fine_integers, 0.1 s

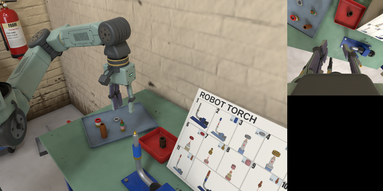R 523 -206 233, 0 0 -100, -1 -100 0, 46. Base. Camera -3 -650 673, 71 49 -51, 53 -84 -7
52295,-20618,23319,31375,-93,-55,4588,0,0,0

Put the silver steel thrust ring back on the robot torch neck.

55721,-16543,21219,31427,730,44,4588,-7,5,-1
